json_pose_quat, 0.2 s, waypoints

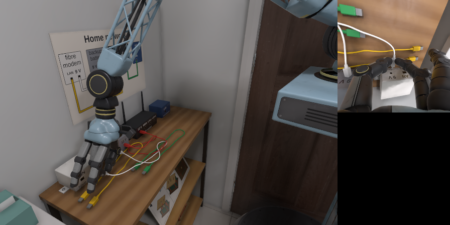R 556 524 51, -8 23 -97, -37 90 24, 5, tips 0 -16 175, 30 95 176, 0 12 177, -30 95 176. Camera 54 731 483, 63 -65 -43, -72 -69 -2
{"arm": {"position": [0.556, 0.524, 0.051], "rotation": [0.016, 0.191, -0.974, -0.121], "gripper": 0.005, "thumb": [0.000, -0.016, 0.175], "index": [0.030, 0.095, 0.176], "middle": [0.000, 0.012, 0.177], "ring": [-0.030, 0.095, 0.176]}}

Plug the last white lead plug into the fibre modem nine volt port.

{"arm": {"position": [0.560, 0.524, 0.049], "rotation": [0.014, 0.191, -0.974, -0.123], "gripper": 0.000, "thumb": [0.000, 0.009, 0.161], "middle": [0.000, -0.024, 0.154]}}
